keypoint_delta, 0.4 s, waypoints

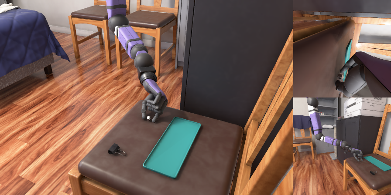R 11 514 693, -40 57 -72, 88 1 -48, 9, tips 14 27 122, 15 66 123, 7 37 87, -9 32 79, -18 32 70. Base. Camera 1002, 0 53 85, 100 0 0

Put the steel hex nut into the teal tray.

R499500501506500497494500503t502505500i501495499m499500500r500500499l501501501
